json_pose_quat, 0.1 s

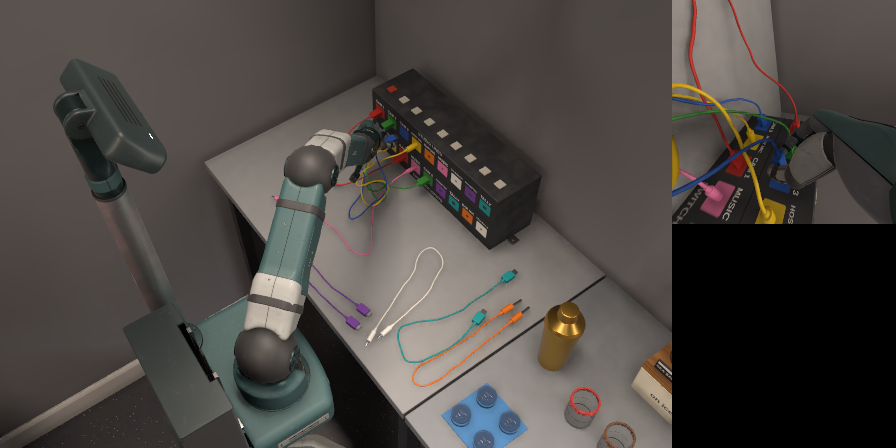R 657 470 134, 74 -6 -67, 11 99 3, 6, tips 16 32 124, 16 61 125, 7 45 63. Base. Camera -115 -640 1497, 29 55 -78, 84 -54 -6
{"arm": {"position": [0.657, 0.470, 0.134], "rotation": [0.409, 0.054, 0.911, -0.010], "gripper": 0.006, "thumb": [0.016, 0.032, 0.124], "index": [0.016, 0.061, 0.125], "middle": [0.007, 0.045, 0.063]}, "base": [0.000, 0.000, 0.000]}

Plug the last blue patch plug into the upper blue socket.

{"arm": {"position": [0.660, 0.471, 0.133], "gripper": 0.000, "thumb": [0.018, 0.048, 0.119], "index": [0.018, 0.045, 0.119], "middle": [0.007, 0.045, 0.064]}}
